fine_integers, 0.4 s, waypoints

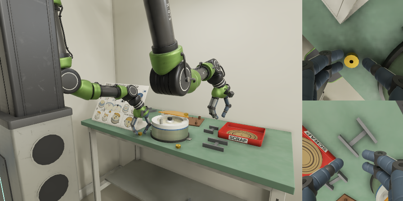R 610 -265 159, 0 -1 -100, -82 57 0, 30, tips 0 -24 145, 12 24 147, -12 23 147. L 485 133 23, -4 4 -100, 74 -67 -5, 30, tips 0 25 146, 12 -23 146, -12 -23 147. Base. Camera -271 -496 409, 79 58 -20, 59 -81 -1
60974,-26540,15853,14498,-27853,100,3019,0,-2392,14517,1151,2369,14659,-1151,2305,14680,48475,13329,2340,-28289,-12524,324,3045,0,2458,14573,1151,-2311,14650,-1152,-2283,14666,0,0,0

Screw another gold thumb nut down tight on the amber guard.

60968,-26543,15867,14499,-27853,101,2995,0,-2353,14522,1152,2367,14664,-1152,2303,14709,48475,13310,1929,-28300,-12541,302,2173,0,1908,14573,1151,-1861,14650,-1152,-1833,14666,-13,0,0
